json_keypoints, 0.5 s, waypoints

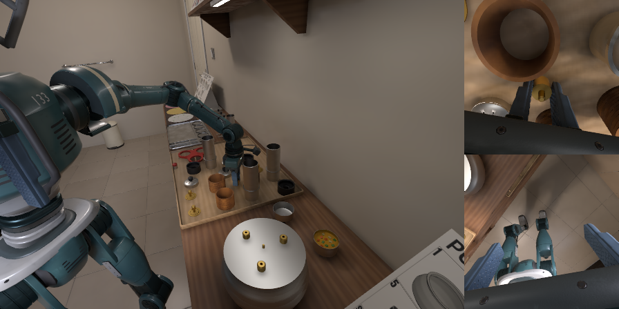R 369 -188 1244, 0 0 -100, 0 -100 0, 110. L 368 458 845, -1 -1 -100, 4 -100 1, 24. Base. Camera 613 -223 1364, -31 82 -48, 95 31 -8
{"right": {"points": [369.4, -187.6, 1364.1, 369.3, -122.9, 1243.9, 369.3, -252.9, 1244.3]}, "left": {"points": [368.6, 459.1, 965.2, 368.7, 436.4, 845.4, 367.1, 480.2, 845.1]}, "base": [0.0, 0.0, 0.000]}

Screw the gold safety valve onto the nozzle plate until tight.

{"right": {"points": [369.3, -187.9, 1364.1, 369.3, -122.9, 1244.1, 369.2, -252.9, 1244.1]}, "left": {"points": [371.8, 444.7, 1030.1, 371.7, 433.7, 910.2, 370.9, 454.7, 910.1]}, "base": [-0.3, -0.3, 0.001]}
